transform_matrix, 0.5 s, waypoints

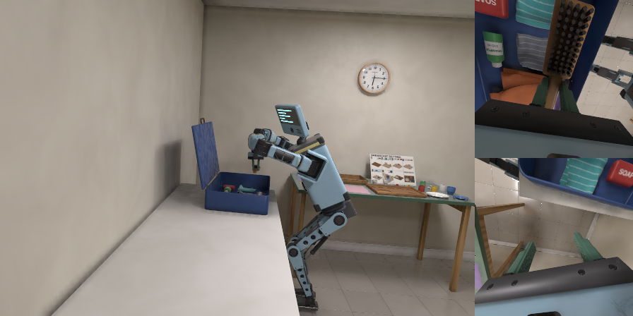R 461 -273 240, 0 0 -100, 86 51 0, 76. L 433 62 213, -6 0 -100, -100 -2 6, 23. Base. Camera 195 2427 662, 16 -98 -16, -98 -17 6
right matrix: -0.507 0.862 0.000 0.461 0.862 0.507 0.005 -0.273 0.004 0.002 -1.000 0.240; gripper: 0.076
left matrix: 0.022 -0.998 -0.059 0.433 -1.000 -0.021 -0.005 0.062 0.004 0.059 -0.998 0.213; gripper: 0.023
base: 0.000 0.000 0.000

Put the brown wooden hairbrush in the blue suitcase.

right matrix: -0.507 0.862 0.000 0.460 0.862 0.507 0.005 -0.273 0.004 0.002 -1.000 0.240
left matrix: 0.022 -0.998 -0.058 0.433 -1.000 -0.021 -0.006 0.062 0.005 0.059 -0.998 0.213; gripper: 0.017
base: -0.003 -0.036 -0.001
